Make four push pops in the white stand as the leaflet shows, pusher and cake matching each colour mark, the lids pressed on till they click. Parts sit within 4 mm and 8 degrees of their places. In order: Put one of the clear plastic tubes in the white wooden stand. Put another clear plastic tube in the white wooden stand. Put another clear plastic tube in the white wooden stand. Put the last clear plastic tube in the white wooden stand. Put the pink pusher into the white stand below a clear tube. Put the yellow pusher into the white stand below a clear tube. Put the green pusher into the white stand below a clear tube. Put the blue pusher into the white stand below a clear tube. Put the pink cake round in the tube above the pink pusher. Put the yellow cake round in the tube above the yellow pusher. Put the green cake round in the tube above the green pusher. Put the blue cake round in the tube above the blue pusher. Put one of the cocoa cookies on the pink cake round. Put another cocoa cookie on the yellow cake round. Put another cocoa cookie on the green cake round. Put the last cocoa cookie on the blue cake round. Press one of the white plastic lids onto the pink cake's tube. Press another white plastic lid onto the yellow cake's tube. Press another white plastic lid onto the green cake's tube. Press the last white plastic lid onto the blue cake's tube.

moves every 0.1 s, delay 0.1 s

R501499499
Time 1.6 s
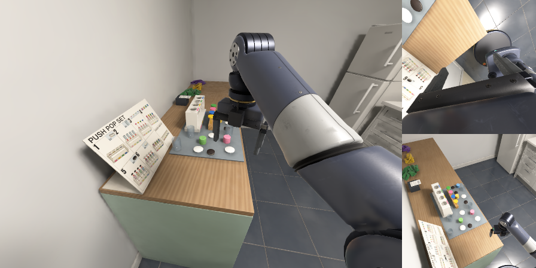C533 R526563330500600500586500449110e544532252 E531533

R501498499
R501495499e500495500
R501490499e500489500
R501485499e500484499
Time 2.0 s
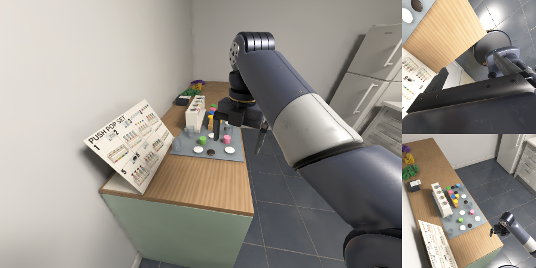C533 R526563330500600500586500449110e544532252 E531533

R501480499e500481500
R500476499e500479501
R500474500e500479502
R501475500e500479501
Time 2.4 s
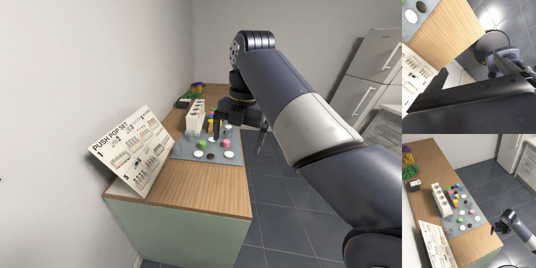C533 R525562330500600500586500449110e544533253 E531533

R501476499e500478500
R501478499e500478499
R501478499e500479499
R501478499e500479500
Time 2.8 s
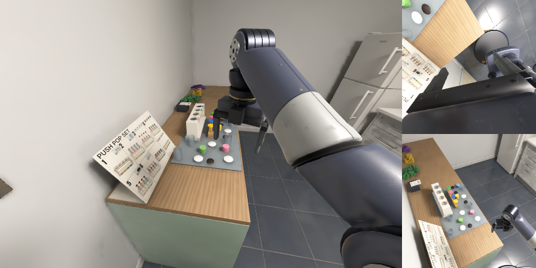C533 R526561330500600500586500449110e544533253 E531533

R501478499e500479499
R501478499e500479499
R501477499e500478500
R501478499e500478500
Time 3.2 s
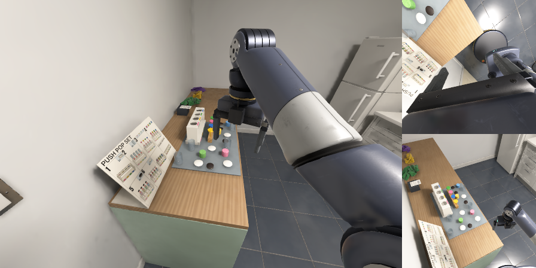C533 R526561330500600500586500449110e544533253 E531533

R501479499e500479500
R501479499e500479500
R501477499e500479499
R501477499e500478499
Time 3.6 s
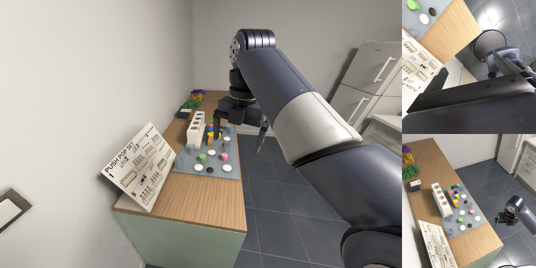C533 R526561330500600500586500449110e544533253 E531533

R501478499e500479500
R501478499e500479500
R501478499e500479500
R501479499e500479500
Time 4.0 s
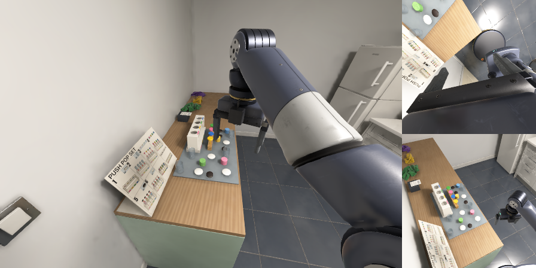C533 R526561330500600500586500449110e544533253 E531533

R501482499e500480499
R501486499e501480498
R501491499e500487498
R501496499
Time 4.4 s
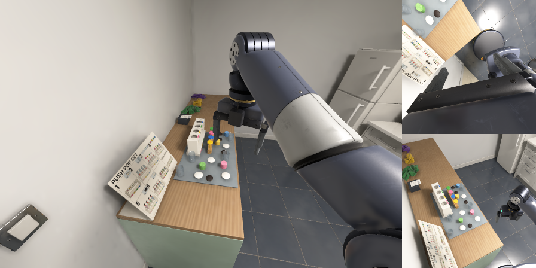C533 R526563330500600500586500449110e544532252 E531533

hold
hold
hold
hold
B501498504
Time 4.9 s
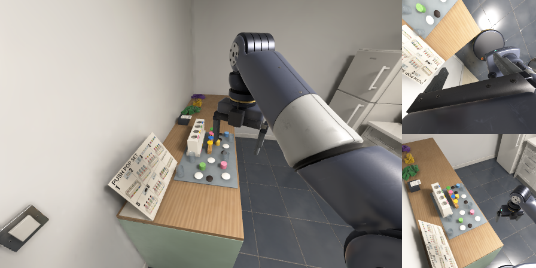C533 R526563330500600500586500449110e544532252 E531533

B502494510
B504490517
B506486524
B508482532
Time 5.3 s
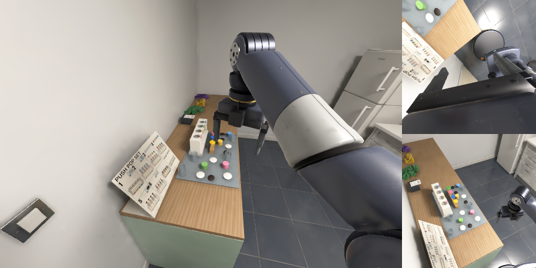C533 R526563330500600500586500449110e545532252 E531533

B510479538
B512475544
B513472550
B514469555
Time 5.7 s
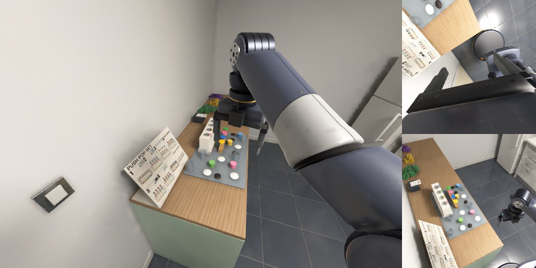C533 R526563330500600500586500449110e544532252 E531533

B516466560
B518463567
B519461570
B520459574
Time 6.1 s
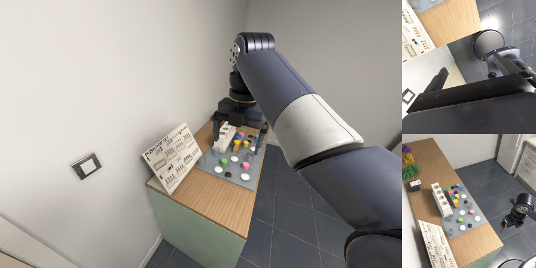C533 R526563330500600500586499449110e544532252 E531533

B521458576
B522457578
B522455580
B523454584
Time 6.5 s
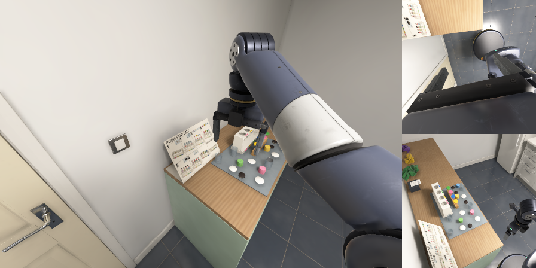C533 R526563330500600500586499449110e544532252 E531533

B523454583
B523454582
B523454583
B522456581
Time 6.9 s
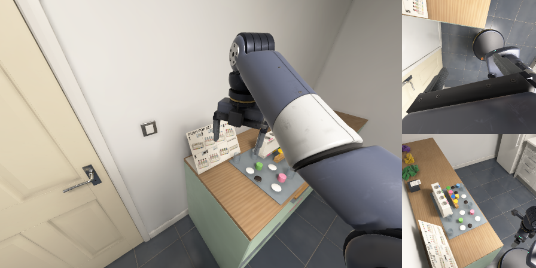C533 R526563330500600500586500449110e544532253 E531533

B522456580
B521458576
B521458575
B519460571
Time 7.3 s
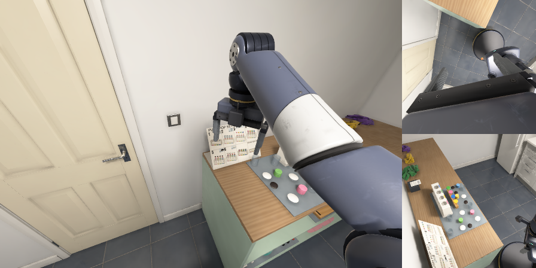C533 R526563330500600500586500449110e544532252 E531533

B517464565
B516467560
B515468557
B514471551
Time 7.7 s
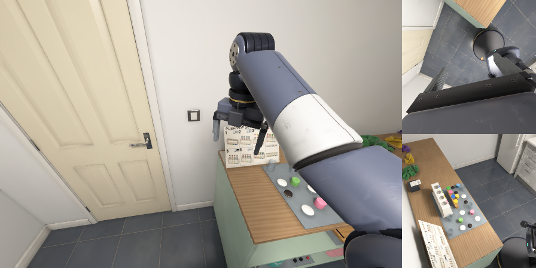C533 R526563330500600500586500449110e544532252 E531533

B512475545
B510479538
B508482531
B506486524
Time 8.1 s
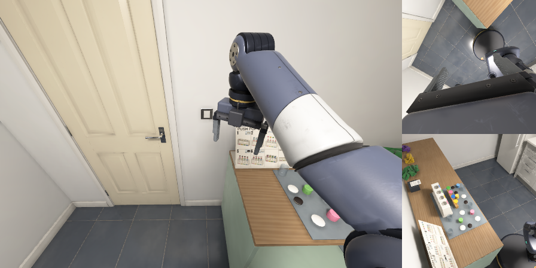C533 R526563330500600500586500449110e544532252 E531533

B504490518
B502494510
B501497504
B501496502
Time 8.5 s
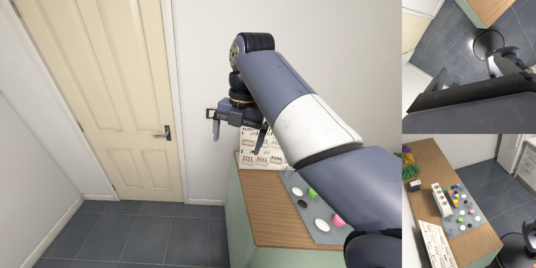C533 R526563330500600500586500449110e544532252 E531533

B503490504
B505483507
B507477510
B509471512
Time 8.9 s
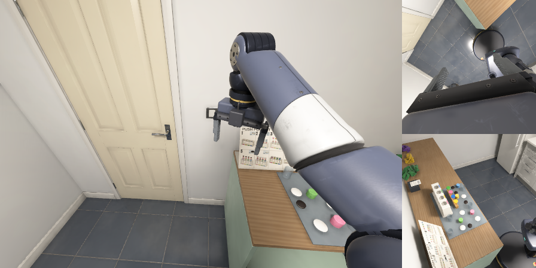C533 R526563330500600500586500449110e544532252 E531533

B511465515
B512460517
B514454519
B516449522
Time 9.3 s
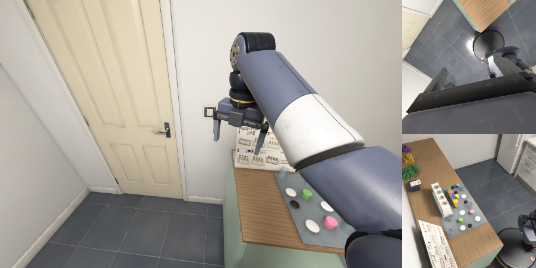C533 R526563330500600500586499449110e545532252 E531533

B517445524
B518441525
B519439526
B520437527
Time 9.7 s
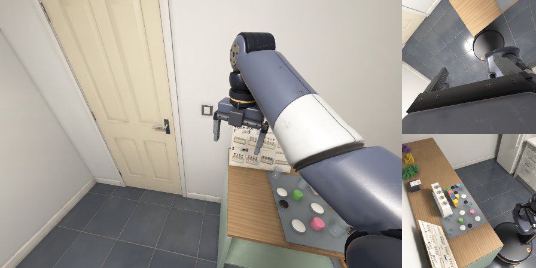C533 R526563330500600500586500449110e544532252 E531533

B521434528
B522432529
B522431530
B522431529
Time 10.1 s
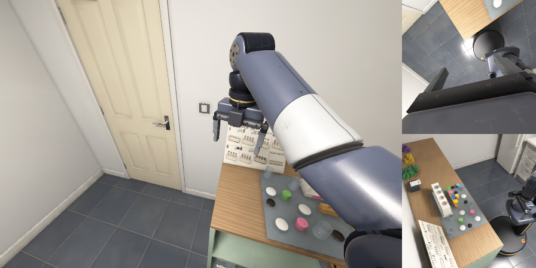C533 R526563330500600500586500449110e544532252 E531533

B521432529
B521432529
B521434528
B520437527
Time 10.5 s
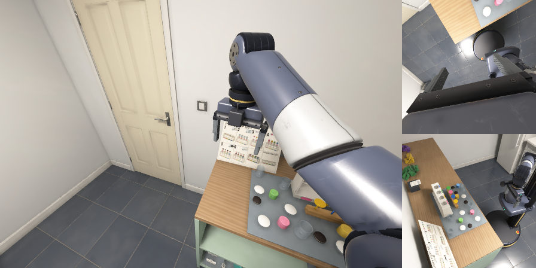C533 R526563330500600500586500449110e544532253 E531533

B519440526
B518443524
B517447523
B515451521
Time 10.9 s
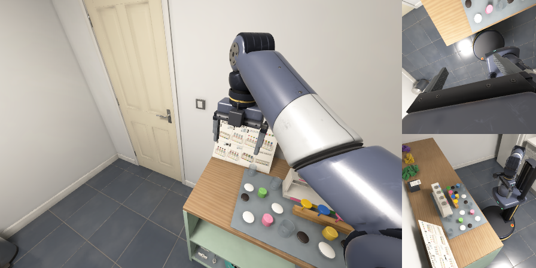C533 R526563330500600500586500449110e544532252 E531533

B513455519
B511462516
B510467514
B509473511
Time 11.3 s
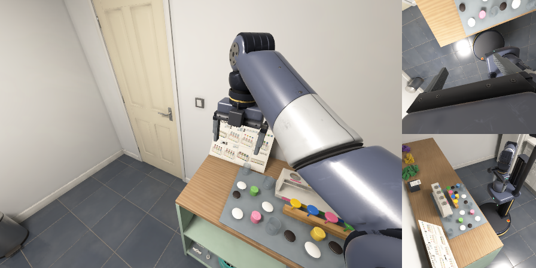C533 R526563330500600500586500449110e544532252 E531533

B507478509
B504485507
B502492504
hold
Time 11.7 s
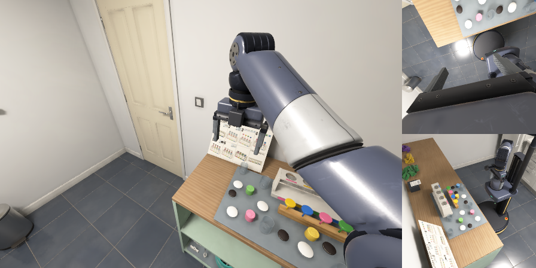C533 R526563330500600500586500449110e544532253 E531533

hold
hold
hold
hold
E487504
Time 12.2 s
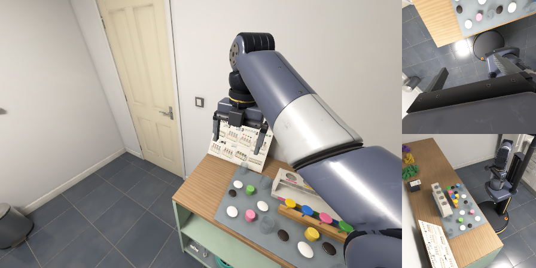C533 R526563330500600500586500449110e544532252 E531533

E460511
E426520
E396527
E377532
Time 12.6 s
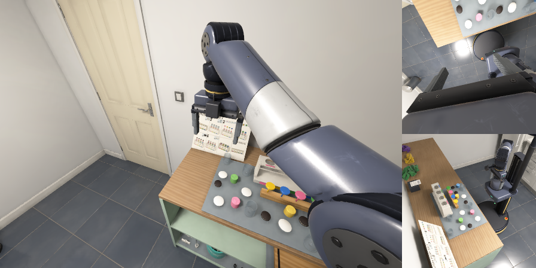C537 R499561334500600500596500472110e536531263 E516537

E375533
E389529
E418522
hold
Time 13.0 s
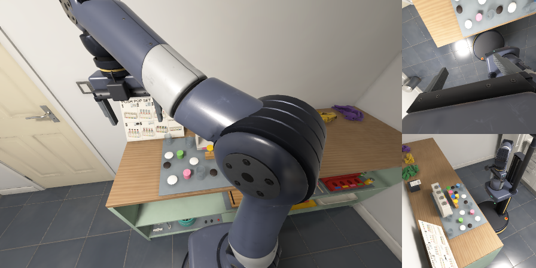C544 R449558322500600500598500521110e515528277 E488544

hold
hold
hold
hold
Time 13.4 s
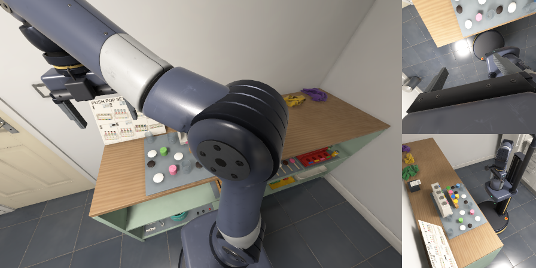C546 R442558318500600500596500528110e511528279 E483546

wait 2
R499508508501500500460
R496517518501500501460
R492525528502500501460
R490530533503500501500
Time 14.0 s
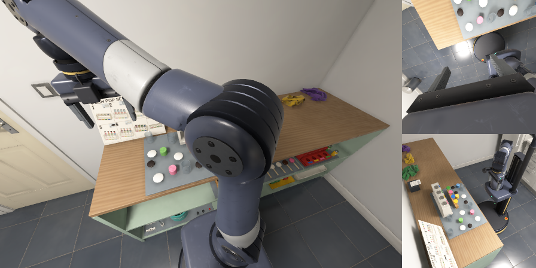C546 R440565325500600501596500528088e510528281 E483546

R489533537504500501500
R490532538504500501500
R490531538505500502500
R489532538506500502500
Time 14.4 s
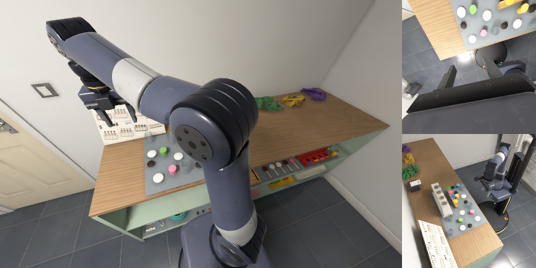C546 R435579341498600507596500528066e504531287 E483546

R489531537506500502500
R489531538506500502500
R489532539507500503500
R489532539507499503500
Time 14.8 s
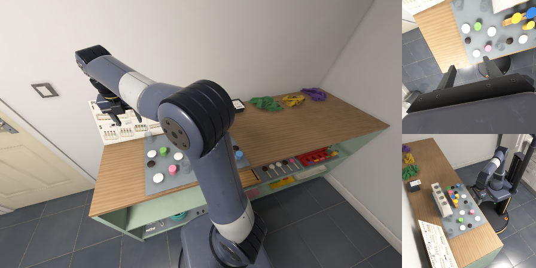C546 R430594358496599516596500528066e498535294 E483546

R489531537507499502500
R489531537507500502500
R489531538507500502500
R490531537506500503500
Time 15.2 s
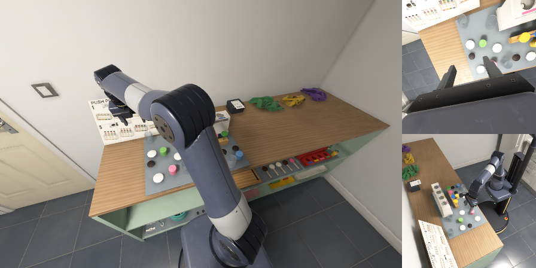C546 R425608375493597525596499529066e491541303 E483546

R490532537507500503500
R489532537507500502500
R489533536506500502500
R490534536506500502500
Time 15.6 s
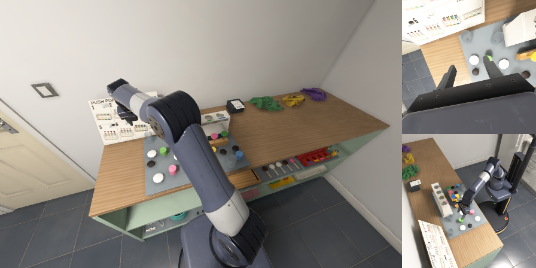C546 R420623391490594533596500529066e484550313 E483546

R490534534506500502500
R490535533505500502500
R490537533505500502500
R491538530505499502500
